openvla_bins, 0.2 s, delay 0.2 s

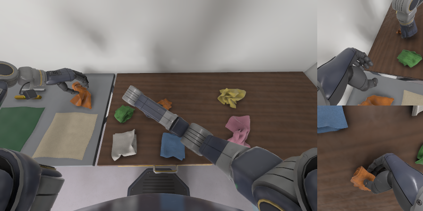R 5 13 739, 71 -19 68, -38 71 59, 16, tips 16 32 124, 21 64 125, 4 64 125, -12 61 121, -27 62 110. L -363 -79 607, 18 39 90, -75 64 -13, 36, tips 15 -21 124, 21 -72 125, 4 -72 125, -12 -72 122, -28 -74 109. Base. Head 0 57. Camera 1470, 0 -54 -84

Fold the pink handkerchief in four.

127 128 127 126 127 128 60 129 130 128 128 128 128 128 128 128 128 128 128 128 128 128 128 128 128 128 128 128 94 128 128 128 128 128 128 128 128 128 128 128 128 128 128 128 128 128 128 128 128
